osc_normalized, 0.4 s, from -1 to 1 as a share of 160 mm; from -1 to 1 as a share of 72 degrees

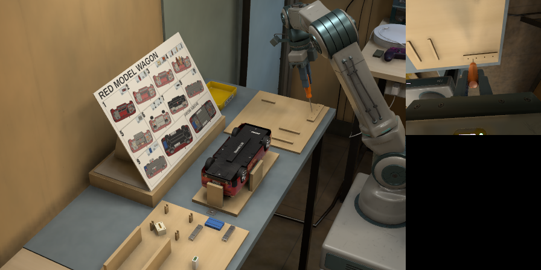R 403 -276 134, -26 -1 -97, 0 -100 1, 17. Camera -48 1219 983, 40 -72 -57, -88 -48 -2

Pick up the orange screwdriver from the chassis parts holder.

[0.093, 0.469, 0.188, -0.017, -0.062, -0.564, 0.99]
